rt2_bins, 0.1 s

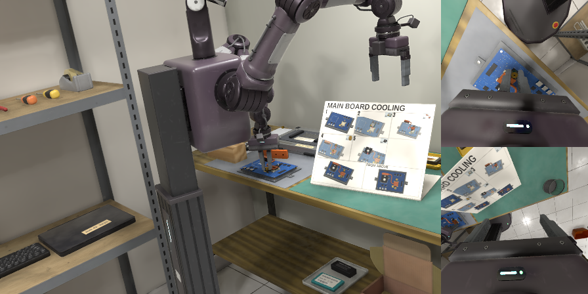R 471 -350 389, 0 0 -100, 0 -100 0, 110. L 279 120 43, 0 0 -100, -78 63 0, 14. Base. Camera -500 -1446 717, 34 89 -31, 90 -40 -15

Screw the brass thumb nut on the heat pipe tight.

0 128 128 128 128 128 128 0 128 128 128 128 128 86 188 128 128 128
